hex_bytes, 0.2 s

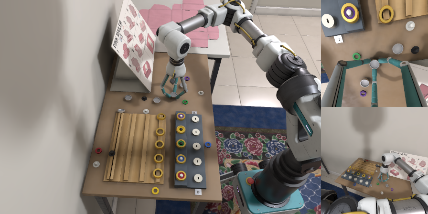R 78 894 775, 0 100 0, -74 0 67, 27, tips 0 -20 199, 17 10 199, -17 10 199. Camera 907, 1 79 62, 100 -2 0

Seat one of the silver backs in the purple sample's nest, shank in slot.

8037F278B800800800EDE800800800800800800800800800
